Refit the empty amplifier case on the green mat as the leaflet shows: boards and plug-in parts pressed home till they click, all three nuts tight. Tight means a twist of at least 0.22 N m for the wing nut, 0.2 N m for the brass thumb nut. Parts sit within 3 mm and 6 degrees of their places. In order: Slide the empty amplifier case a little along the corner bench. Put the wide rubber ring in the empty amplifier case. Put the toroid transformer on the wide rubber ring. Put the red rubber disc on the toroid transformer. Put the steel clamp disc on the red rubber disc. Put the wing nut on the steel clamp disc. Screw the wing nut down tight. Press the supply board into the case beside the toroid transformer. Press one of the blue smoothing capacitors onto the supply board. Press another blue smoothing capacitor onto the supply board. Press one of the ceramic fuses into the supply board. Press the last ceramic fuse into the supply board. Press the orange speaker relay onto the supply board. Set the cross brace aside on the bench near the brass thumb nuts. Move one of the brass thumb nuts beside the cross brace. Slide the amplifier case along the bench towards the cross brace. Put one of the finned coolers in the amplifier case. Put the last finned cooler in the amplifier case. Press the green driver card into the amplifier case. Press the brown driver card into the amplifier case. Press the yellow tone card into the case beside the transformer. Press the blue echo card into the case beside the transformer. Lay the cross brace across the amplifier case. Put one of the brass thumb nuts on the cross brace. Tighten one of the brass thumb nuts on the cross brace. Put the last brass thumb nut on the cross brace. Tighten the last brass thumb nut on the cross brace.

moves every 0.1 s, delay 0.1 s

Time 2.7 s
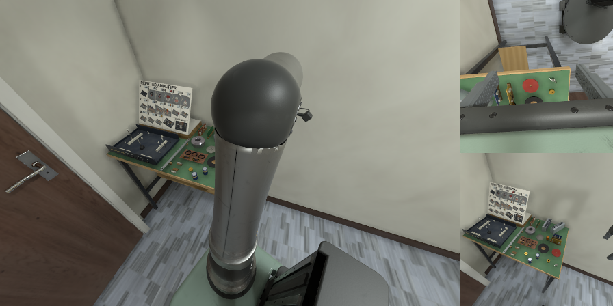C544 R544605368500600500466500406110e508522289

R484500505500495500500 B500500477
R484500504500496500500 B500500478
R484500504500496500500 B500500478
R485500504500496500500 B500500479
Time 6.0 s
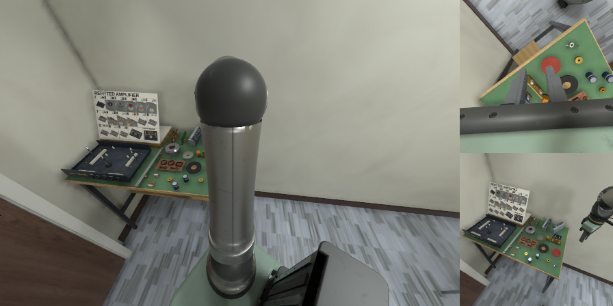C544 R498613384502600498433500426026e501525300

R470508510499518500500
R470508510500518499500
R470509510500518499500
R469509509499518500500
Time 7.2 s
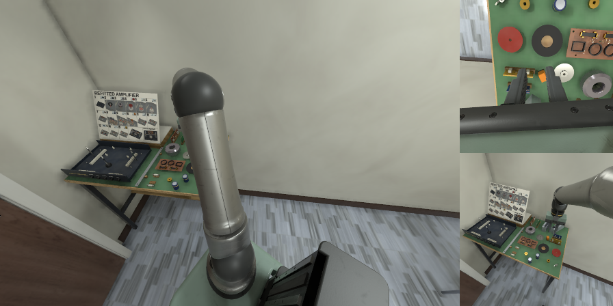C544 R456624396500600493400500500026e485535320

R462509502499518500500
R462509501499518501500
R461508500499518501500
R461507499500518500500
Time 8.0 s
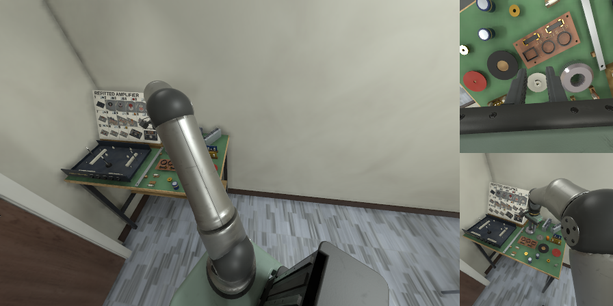C544 R419631396495600492417500555026e465546326

R458501494500518501500e482511501
R458500492500518501500
R458501491500518501500
R457501490500518501500
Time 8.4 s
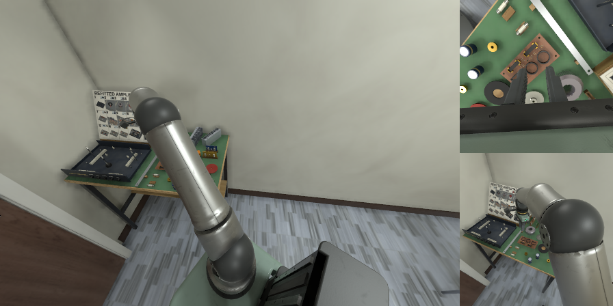C544 R403631394493599493433500574026e458550327

R457500489500518501500
R457501487499517501500
R457502486499517501500
R457505484500518501500
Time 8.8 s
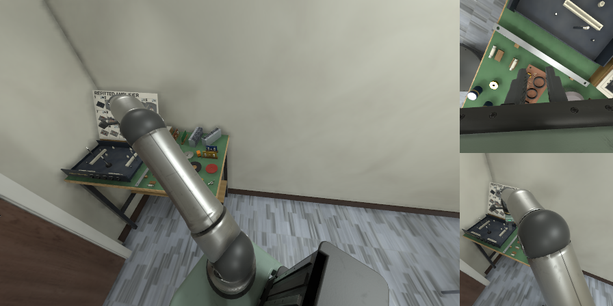C544 R384631389490599495455500589026e448556325

R457508483500518501500
R457512482500518501500
R457517481500518501500
R457521478500518501500
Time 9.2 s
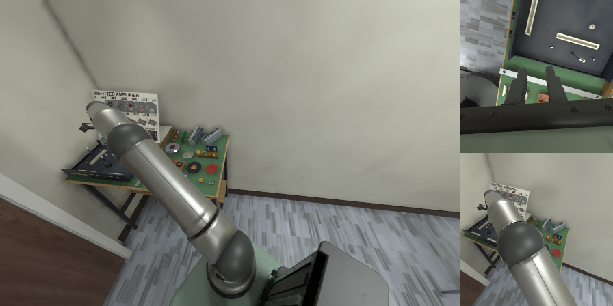C544 R364635382488599497481500598026e437565322

R459523479500517501500
R463520481500515501500
R471516485501512501500
R484509491501507501500
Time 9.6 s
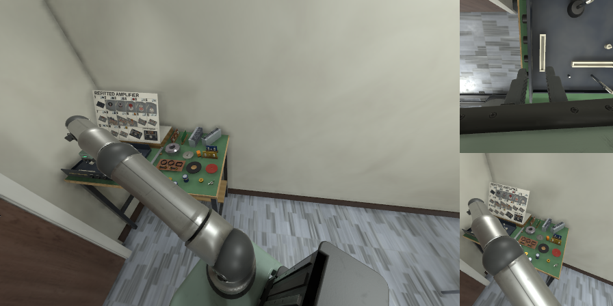C544 R347644373487599500507500600026e427578318

R494503497
R500499501500500500500
hold
hold
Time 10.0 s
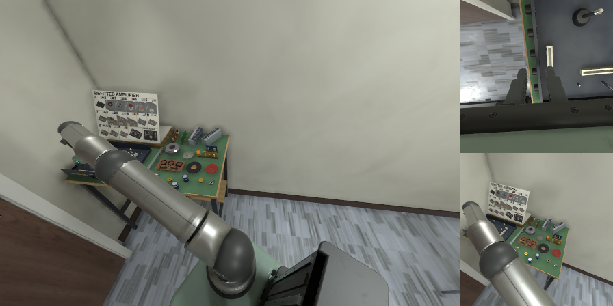C544 R342646370486599502513500599026e424582317

R501517502
R501532503
R500536502499500500500
R500528500
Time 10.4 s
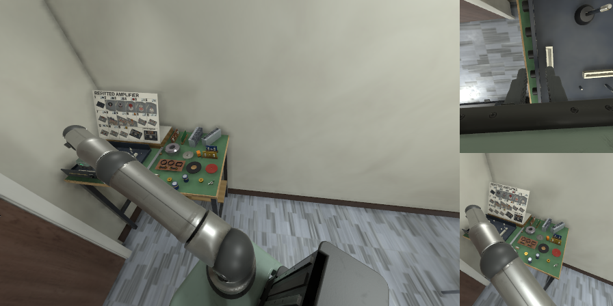C544 R343654371487599502513500599026e423584317

R500516500
hold
R500499500
hold
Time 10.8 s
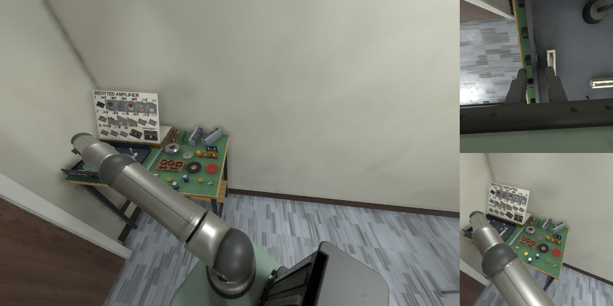C544 R343661371486599501513501599026e423587318

R500500500500500500474
hold
hold
hold
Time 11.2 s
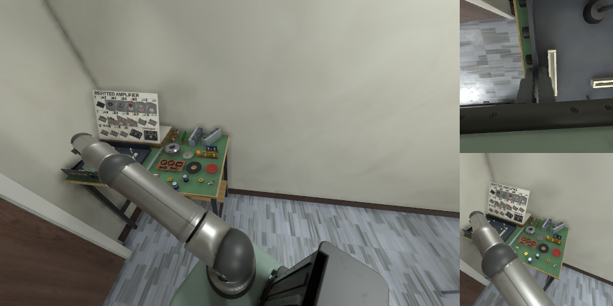C544 R343661371486599501513500599005e423586318

R501500500
R504500494
R508500486
R513500479
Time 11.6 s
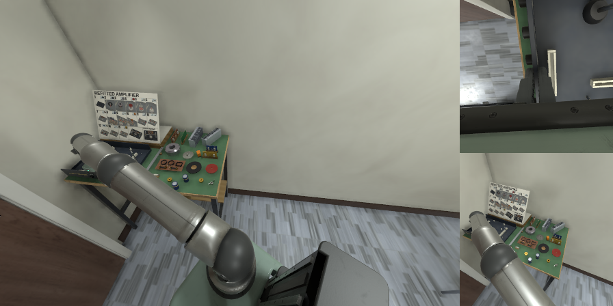C544 R343661370486599502513500599006e423585317

R515500474
R514500473
R513500473
R514500472
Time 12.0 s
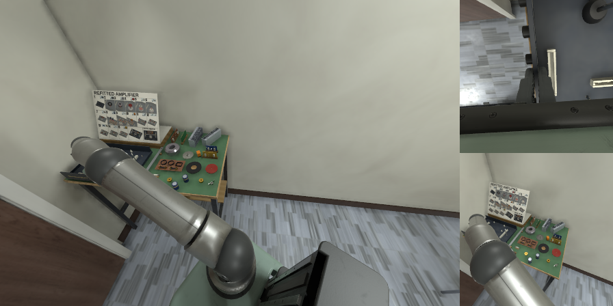C544 R347661365485599502513500599006e425574312

R513499472
R510499478498499498500
hold
R501500493
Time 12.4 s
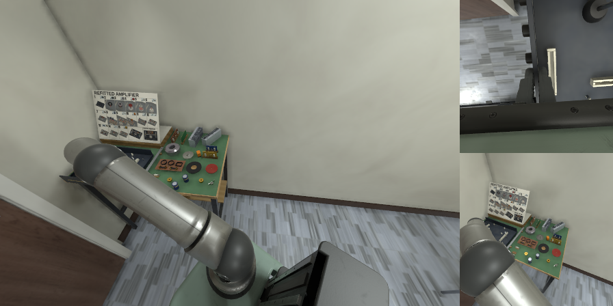C544 R351661358484599503514500599006e427567307

R499500497
hold
R498500497
hold
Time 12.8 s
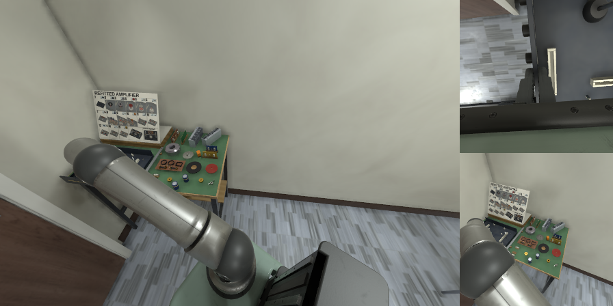C544 R350661358485599502514500599006e427568308

hold
R498500498499499499540
R498500498499499499540
R499500498500499499540
R501500499500499499540
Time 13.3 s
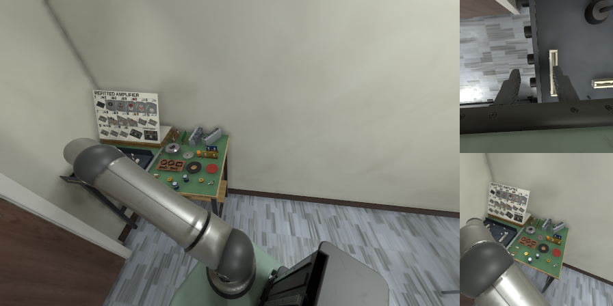C544 R350661358486599502513500599048e426569308

R500500500500499500540
R500501501500500500519
hold
hold
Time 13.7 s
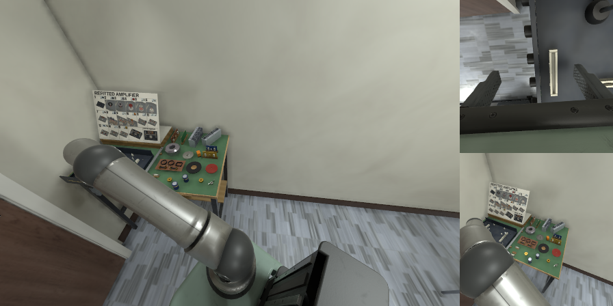C544 R350661358486599502513500599104e426569308

R501491500
R502475501
R514471505500501501500
R532484512500502502500
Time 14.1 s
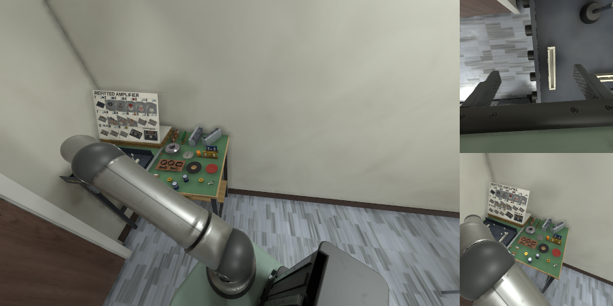C544 R351654358486599502513500599104e428566307

R545495517500502503500
R549499518500502503500
R549499518500502503500e530474509
R549500518501503502500e530477509
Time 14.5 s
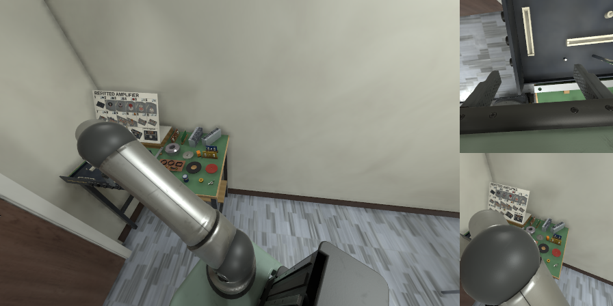C544 R371652365481598503516500599104e439554308

R549500518501503502500e529480508
R549499517500502503500e529483508
R549499518500502503500
R549500518500503502500
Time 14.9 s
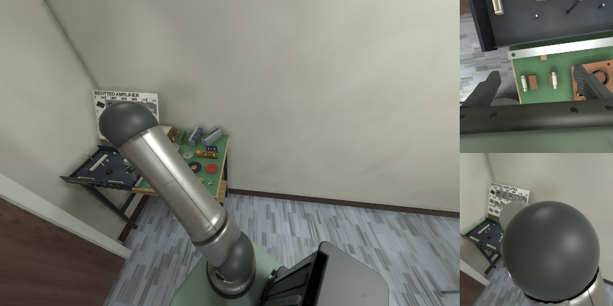C544 R393652373477597504520500598104e452544312

R549500518500503502500
R549500518501502503500
R549500519501502503500
R549500519501503503500
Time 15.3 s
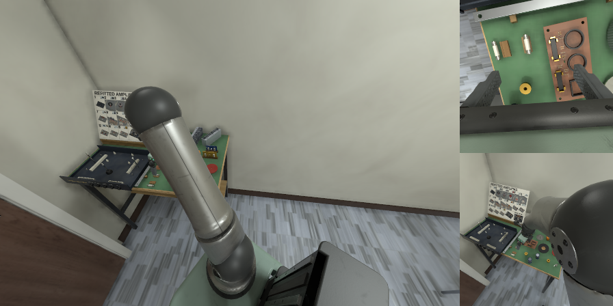C544 R414652381473596506524500597104e464539315

R549500518500503503500
R549499518500502502500
R547503518501502502500
R543510516501503502500
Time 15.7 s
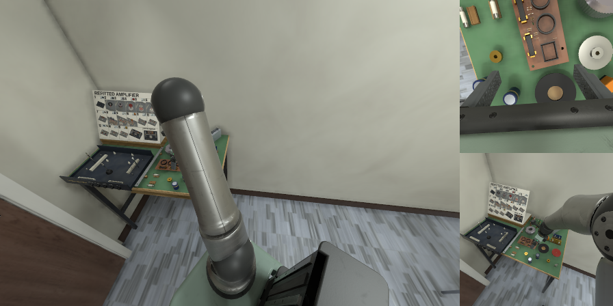C544 R438652390469595509528500596104e478536320

R533518512500502502500
R518526507
R507523503
R502511500
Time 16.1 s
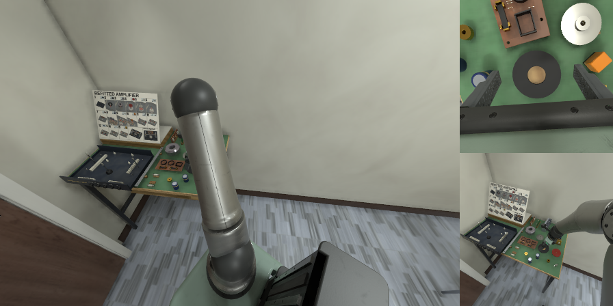C544 R448661393467594509529501596104e482540327

hold
R500500500
hold
R500504499
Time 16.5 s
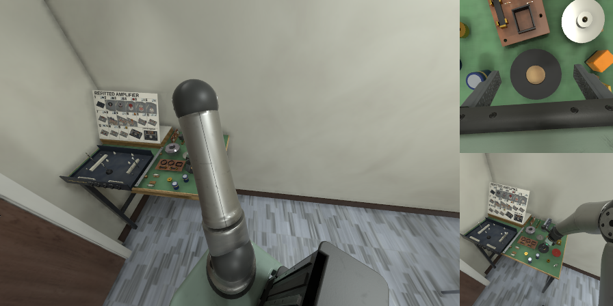C544 R448662393467594509529501596104e482540328

R500511498501501500500
R500516498
R500516499
R500511500
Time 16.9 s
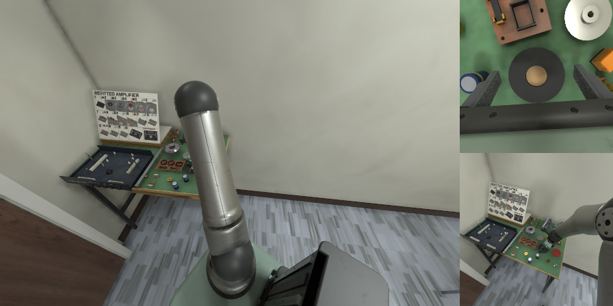C544 R448668392467594510530500595104e482542331

R500505500
hold
hold
R500500500500500500460
R500500500500500500460
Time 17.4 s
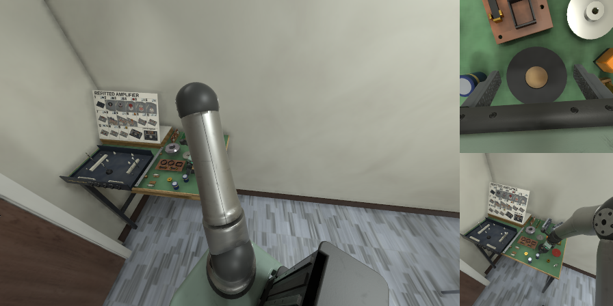C544 R448669392467594510530500595104e482543332

R500500500500500500460
R500500500500500500490
R500493500500500500490
R500480500500500500490
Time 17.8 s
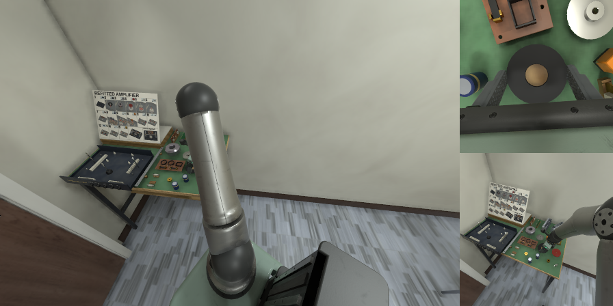C544 R448669392467594510530500595084e482543331

R500470500e504486482
R500468500
R498467500
R494466500
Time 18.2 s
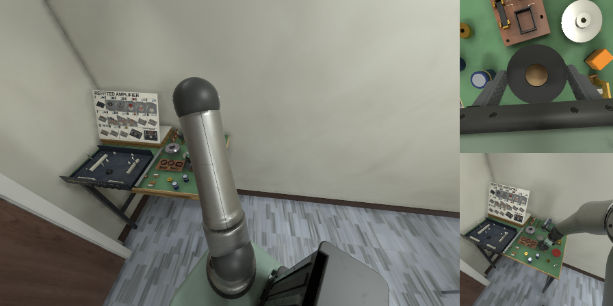C544 R448656392467594511530500595084e483536322

R487467499
R477470498
R465478497
R455489496
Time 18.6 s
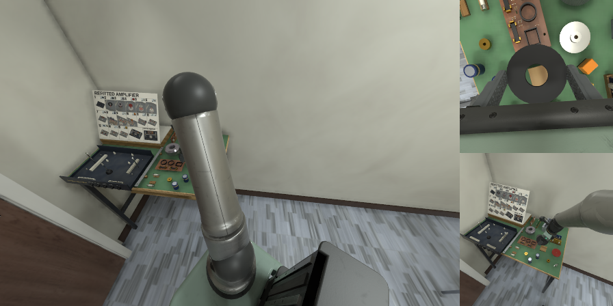C544 R442643392467594511530500595084e482533317

R449496495
R448499495
R448500496
R448500496
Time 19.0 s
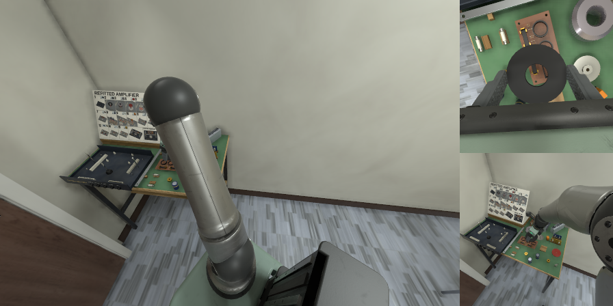C544 R418640390468594510530500595084e470537316

R448500495
R448500495
R448500496
R448500495500501500500
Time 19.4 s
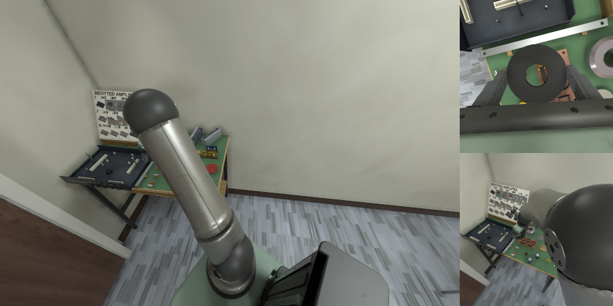C544 R398640388468594510530500595084e461541316

R448500495
R448500495
R448500496
R448500496
